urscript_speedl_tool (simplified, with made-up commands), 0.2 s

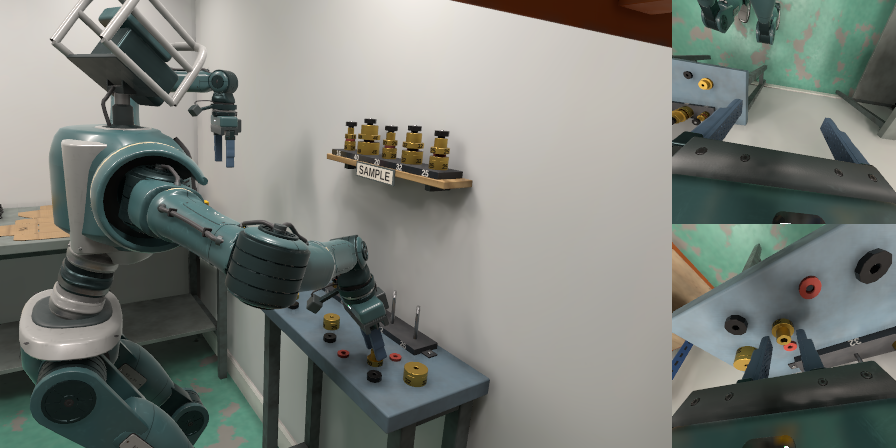R 102 460 831, 33 94 12, -34 0 94, 35. L -302 181 1327, 0 100 0, -47 0 88, 110. Base. Camera 494, 1 25 97, 100 -6 0

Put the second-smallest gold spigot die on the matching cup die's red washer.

right: speedl(in_tool([0.005, 0.000, 0.016, 0.01, 0.00, 0.03]), a=5)
right: rq_move(252)
left: speedl(in_tool([0.000, 0.000, 0.000, 0.00, 0.00, 0.00]), a=5)
left: rq_move(0)
set_base([0.000, 0.000, 0.00])
